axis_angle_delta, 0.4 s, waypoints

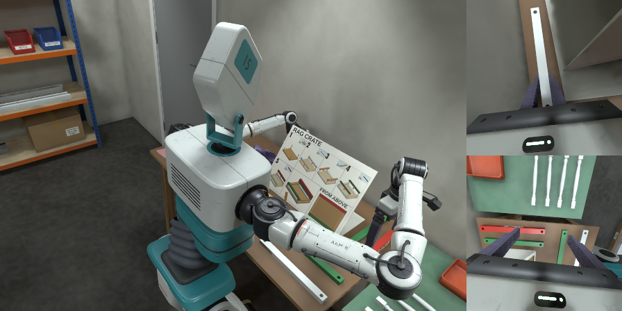R 401 -400 189, 0 0 -100, -100 6 0, 128. L 665 121 39, 17 -48 -86, -98 3 -21, 24. Base. Camera -416 -659 941, 52 65 -56, 80 -60 4

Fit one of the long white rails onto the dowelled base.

right position: 0.0 0.0 0.0
left position: -0.1 6.3 13.0; rotation: -0.91 0.33 0.26 3.4; gripper: 1.2
base: 0.0 0.0 0.0
